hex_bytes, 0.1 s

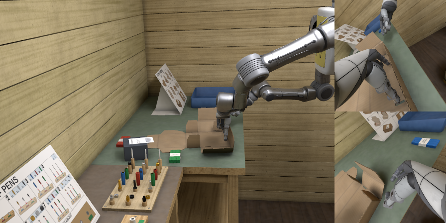R 322 648 2126, -62 62 -48, -32 36 87, 22, tips 15 24 122, 17 78 123, 7 47 80, -11 44 71. L 262 680 1908, 0 100 0, -2 0 -100, 70, tips 9 10 133, 17 -107 136, 6 -47 80, -11 -43 72. Base. Camera 720, -1 27 96, 100 5 0

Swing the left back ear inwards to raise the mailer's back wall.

801806801800800800C898008008008008008008008008008008008007F87FC8068008008004B8800800800800800800800800800800800800800800800
